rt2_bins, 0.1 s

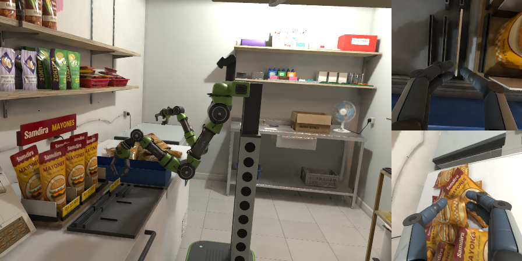R 588 -525 1104, 49 -60 -63, -87 -26 -43, 34, tips 0 -26 146, 12 25 146, -12 25 146. L 599 368 926, 0 35 -94, 100 0 0, 13, tips 0 16 145, 12 -15 146, -12 -14 146. Base. Camera 14 1954 1477, 11 -98 -17, -99 -12 6

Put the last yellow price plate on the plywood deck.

0 128 128 128 128 128 128 186 128 128 128 128 128 128 128 128 128 128 128 123 127 129 128 228 128 128 128 128 128 128 128 128 128 128 128 128
